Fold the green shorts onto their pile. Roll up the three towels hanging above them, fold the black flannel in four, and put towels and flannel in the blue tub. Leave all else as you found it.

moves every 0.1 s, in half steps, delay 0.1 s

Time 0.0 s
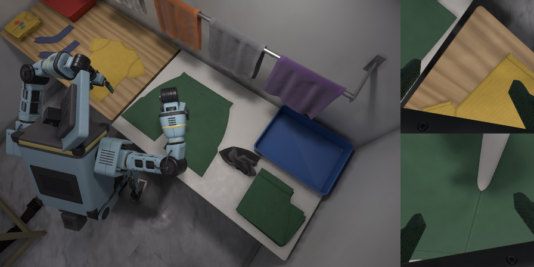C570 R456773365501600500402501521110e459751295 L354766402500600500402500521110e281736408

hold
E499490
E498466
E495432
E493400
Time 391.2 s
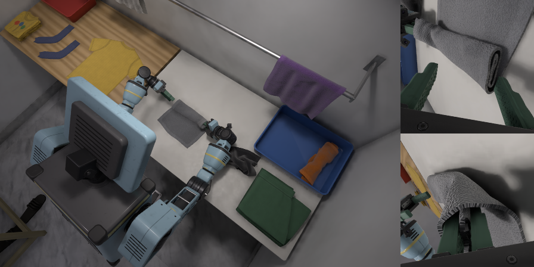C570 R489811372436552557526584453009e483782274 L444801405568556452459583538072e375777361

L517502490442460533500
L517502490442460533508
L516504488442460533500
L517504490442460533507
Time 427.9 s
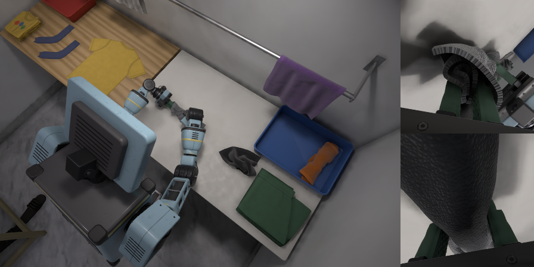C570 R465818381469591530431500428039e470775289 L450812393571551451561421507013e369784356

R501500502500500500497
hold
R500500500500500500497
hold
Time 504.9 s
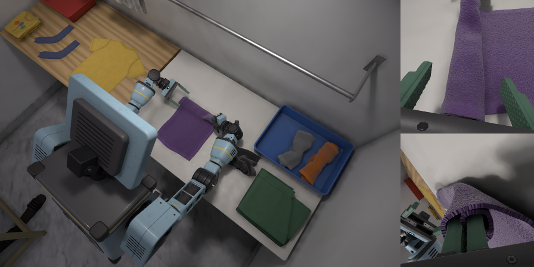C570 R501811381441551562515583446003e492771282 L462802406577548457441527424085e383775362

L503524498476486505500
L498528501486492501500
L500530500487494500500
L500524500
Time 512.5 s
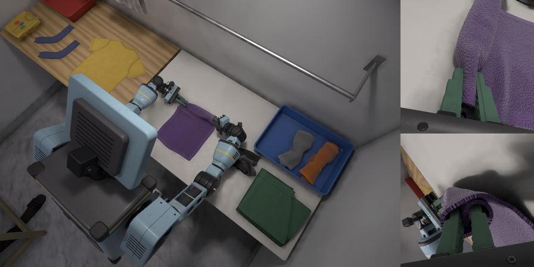C570 R505808376441551562515583446011e494773278 L464815405580542456452500412012e385771364

R520488480
R520486480
R520488480
R520488480
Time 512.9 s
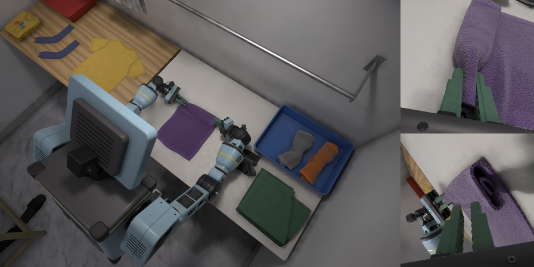C570 R509804372441551562515583446011e496774275 L464815405580542457452500412012e385771364

R518488481
R512492489
hold
R500500500
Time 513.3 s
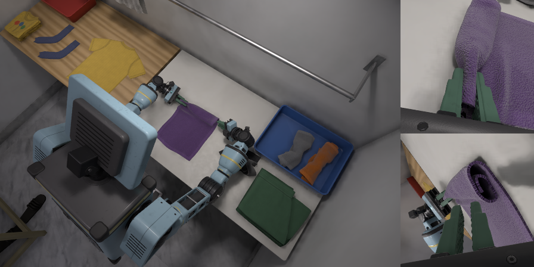C570 R513802368441551562515583446011e498775272 L464815405580542457452500412012e385771364

R500500500
R500500500495504504507
R498500501476520518500
R497498502455536536508
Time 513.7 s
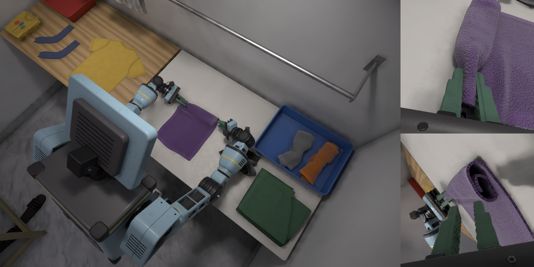C570 R513802368441552562511581443018e498775272 L464815405580542457452500412012e385771364

R497496502448544547500
R498496504446546548507
R497498502443546548500
R497494502443546548507
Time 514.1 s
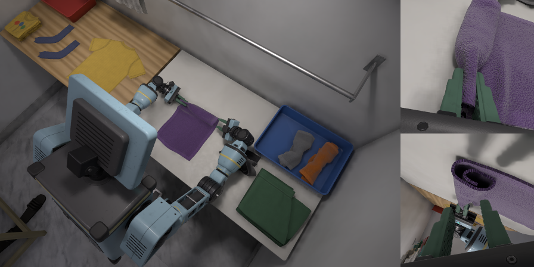C570 R512801368443556560459544420033e497775273 L464815405580542457452500412012e385771364

R497496502443546548500
R494498502446546548505
R494498505449546548500
R491500504449546548505
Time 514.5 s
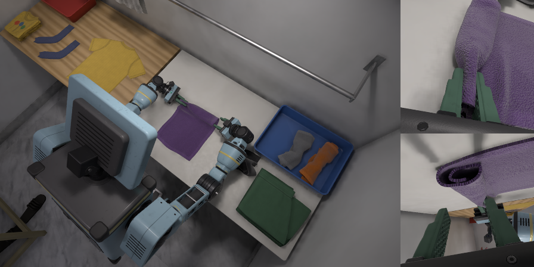C570 R511801369442558557426493433045e496774276 L464815405580542457452500412012e385771364

R490500507449548548500
R490500507450548550505
R490500507452548549500
R490500507452548549505
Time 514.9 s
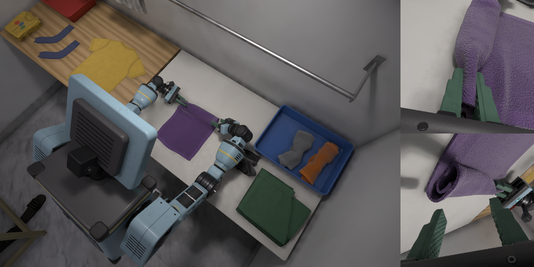C570 R509801370441558557420450467055e494773278 L464815405580542457452500412012e385771364

R489500506450548547500
R490500507452548549505
R490500507452548549500
R490502507450548550504
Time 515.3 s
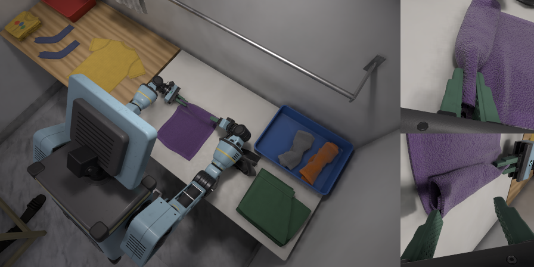C570 R507800372441556558441421517065e491774280 L464815405580542457452500412012e385771364

R487502510452544549500
R483504510453542550505
R481504512454540549500
R483504510454540549504
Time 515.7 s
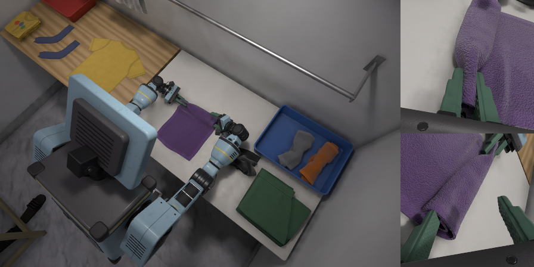C570 R504801374439554558491422562074e487774283 L464815405580542457452500412012e385771364

R484504512454540549500
R484504512454540549504
R482502513454540549500
R482504513454540549504
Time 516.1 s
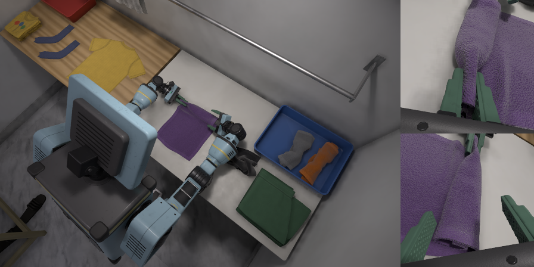C570 R501802376437550560532447578082e485774285 L464815405580542457452500412012e385771364

R484504512454540549500
R486506511458538547500e475500514
R490514507471526534500e484500509
R495526504487512522500
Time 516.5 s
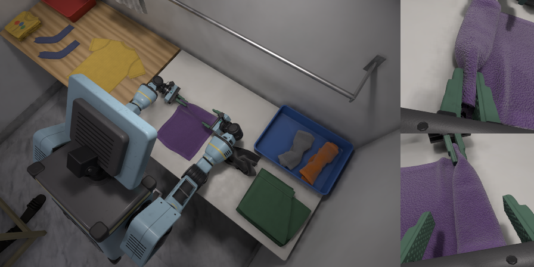C570 R497803379437547562566489575086e480774287 L464815405580542457452500412012e385771364

R500530500494506515500
R502526499497506512500
R500524500
R500524500
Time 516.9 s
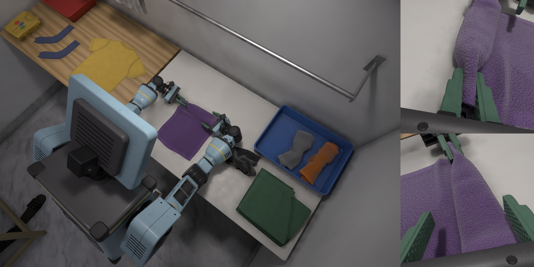C570 R497809379435542564570500571086e481774287 L464815406580542457452500412012e385771364

R501520502
R503520500
R500520500
R500520500
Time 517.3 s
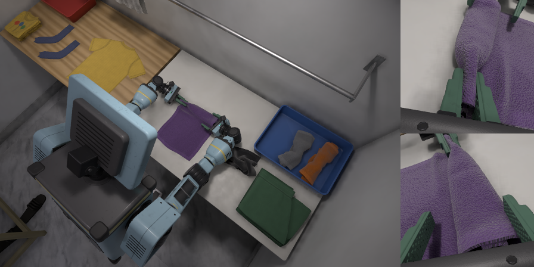C570 R497814379435542564570500571086e483772287 L464815406580542457452500412012e385771364

R500512500
hold
hold
hold
R500500503500500500495
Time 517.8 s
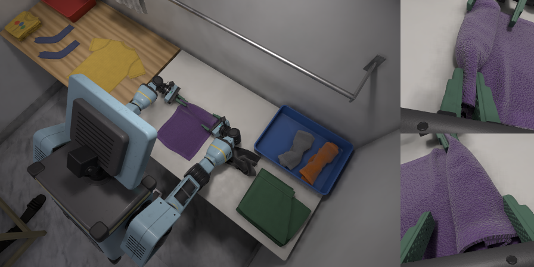C570 R497815379436542564570500571086e483772287 L464815406580542457452500412012e385771364

hold
R502500503500500500495
R501502502500500500495
R502500503
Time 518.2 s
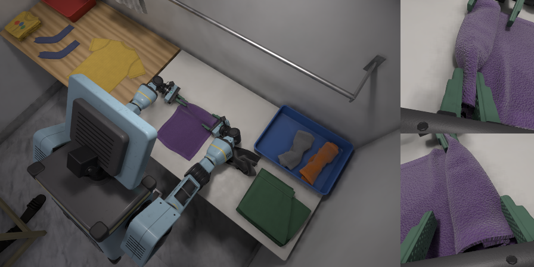C570 R497815379436542564570500571076e484771288 L464815406580542457452500412012e385771364

R501500502498500501495
hold
R501502502500500500495
hold
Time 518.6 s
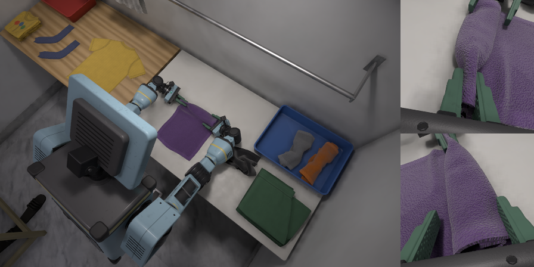C570 R498815380435542564570500571066e485770288 L464815406580542457452500412012e385771364

R502500503500500500495
hold
R503500500500500500495
hold
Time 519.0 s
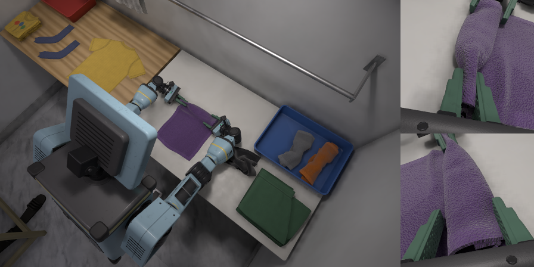C570 R498815380435542564570500571056e486769289 L464815406580542457452500412012e385771364

R500500500500500500495
hold
R500500500500500500495
R500500500
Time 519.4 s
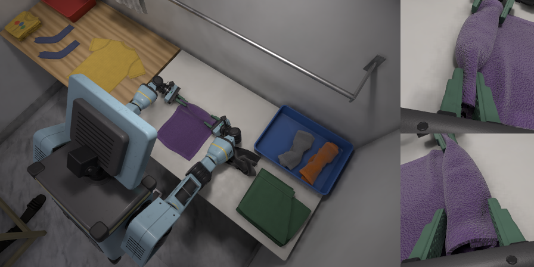C570 R498815380435542564570500571046e486769289 L464815406580542457452500412012e385771364

R500500500500500500495
hold
R500502500500500500495
hold
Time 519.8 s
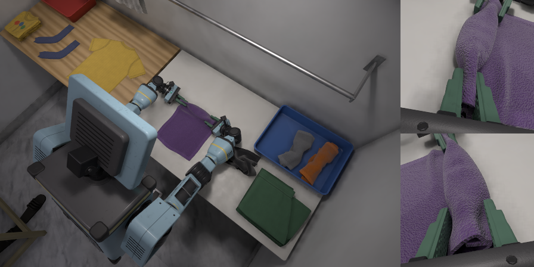C570 R498815380435542564570500571036e485769289 L464815406580542457452500412012e385771364

R500500500500500500495
hold
R500500500500500500495
hold
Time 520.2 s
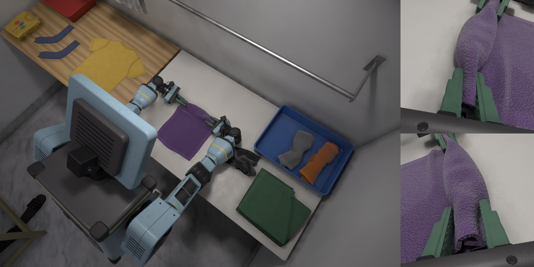C570 R498815380435542564570500571026e485770289 L464815406580542457452500412012e385771364

R500502500500500500495
hold
R501500502500500500495
hold
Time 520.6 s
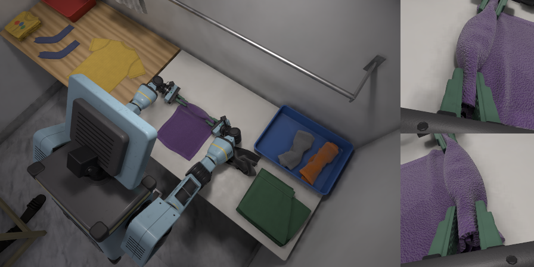C570 R498815380435542564570500571018e486769289 L464815405580542457452500412012e385771364

R500500500499500498495
hold
R500502500500500500495
hold
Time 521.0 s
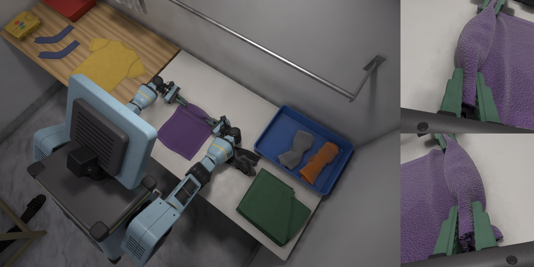C570 R498815380436543564570500571013e485770288 L464815405580542457452500412012e385771364

hold
hold
R500500500500500500496
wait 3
R498486497504498499500 L496488495502502496500
R497472492510496500500 L494472492503506490500
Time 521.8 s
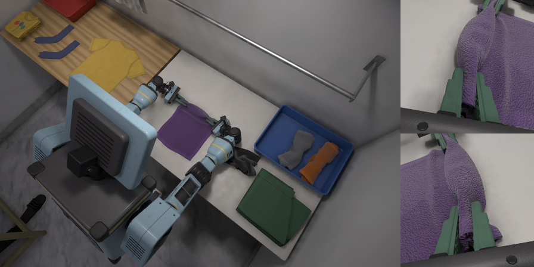C570 R498814380435542564570499572013e484771288 L464814405580542456452501413012e384772363

R493464490511494502500 L494464489503508488500
R493462490511492502500 L494462489503508488500
R493464490513492500500 L493464490502506489500
R493466490513494500500 L491464492502506489500
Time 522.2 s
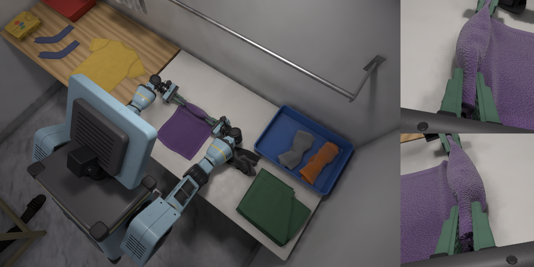C570 R497807378432537564566494574012e482773287 L462808403581537453448507415012e383775361

R493466490513494500500 L493464490503508488500
R494466489514492499500 L493464490508508487500
R496470491529488488500 L493470490520512477500
R493474490542486476500 L494476489535516466500
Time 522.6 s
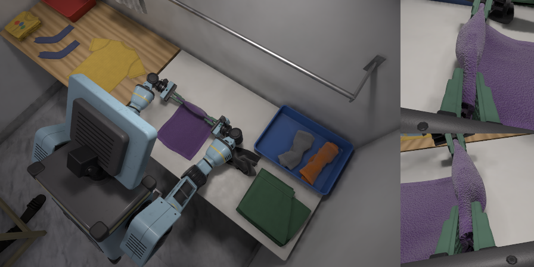C570 R495799376429529564561480577012e479776286 L461799401581530450444520420012e382778359

R492478489548484471505 L493480490541516462500
R492480489548482471500 L492480489542516463500
R493480490550484473500 L492480489542518463500
R494480489550484473500 L492478489543518460500
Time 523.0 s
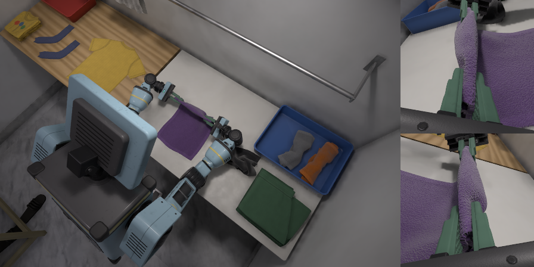C570 R493795374427524564545446571012e478778284 L459795399583524449445554436012e381780357

R493480488550484470500 L492480489543516460500
R493478488550484470500 L492480489542516463500
R492480486551484472500 L490478490542518463500
R493480488551484472500 L490480490544518462500
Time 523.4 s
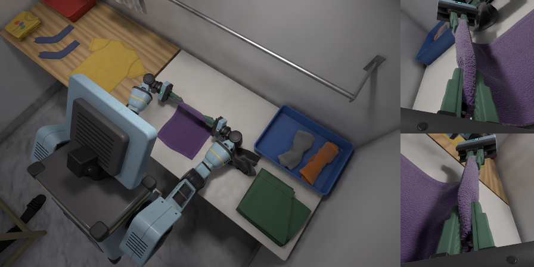C570 R491791371424517563522416549011e477780283 L458791396582517445459584464012e380781356

R494488489549486468500 L491488492546514461500
R497494490549490466500 L491494492547510462505
R497498490551492464505 L492498493550508463500
R497498490551494464500 L492496493550508463500
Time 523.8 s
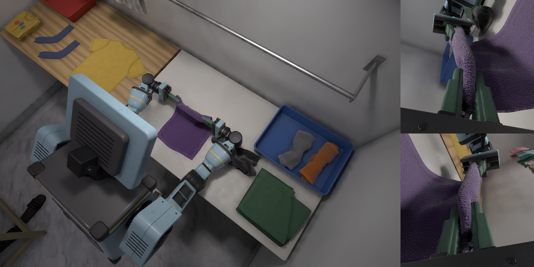C570 R490788369422513561496401516011e477781282 L456788394581513442483599499011e379782356

R498498491551494464500 L491498494550508463500
R497498492551492464500 L492498496550508463500e500506493
R498498491552492463500 L492498496550508463500
R498498491551492464500 L491498494550508463500
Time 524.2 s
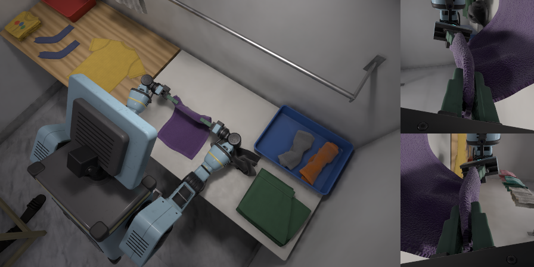C570 R488788368421511561470407478011e476783280 L455788392581511442512593535011e378783354

R497498490551492464500 L491498494550508463500
R497498490551492464500 L491498494550508463500
R497498490551492464500 L492498496550508463500e485502504
R500498490551494464500 L492498496550508463500e478502507
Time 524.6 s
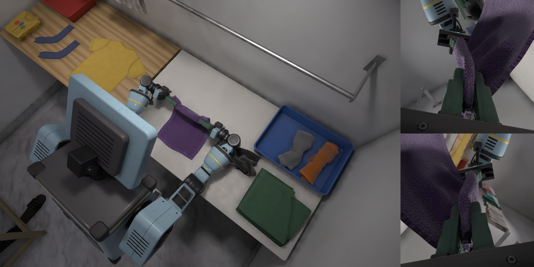C570 R487787366420509560451432445011e476784278 L454787390580509441538568563011e377785353

R500500490548494464500 L491500494549508466500
R497504490545494466500 L491504494547506470505
R497502490544494465500e496506495 L491504494546506471500
R497504490542494466500 L491502494546506471500
